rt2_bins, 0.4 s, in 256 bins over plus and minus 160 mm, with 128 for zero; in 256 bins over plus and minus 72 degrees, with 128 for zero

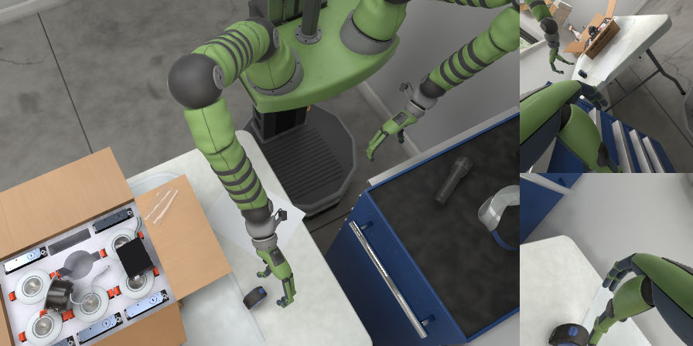R 617 -478 914, 25 -33 -91, 96 20 19, 80, tips 15 -7 144, 23 88 144, 6 88 144. L 387 82 852, 25 -12 -96, -5 99 -13, 118, tips 15 27 141, 23 -110 144, 6 -110 144. Camera 768 -586 2061, -37 19 -91, 46 89 0

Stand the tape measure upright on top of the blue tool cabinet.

0 128 123 117 128 128 128 83 128 128 128 128 128 128 128 128 128 128 128 128 128 128 128 0 128 128 128 128 128 128 128 128 128
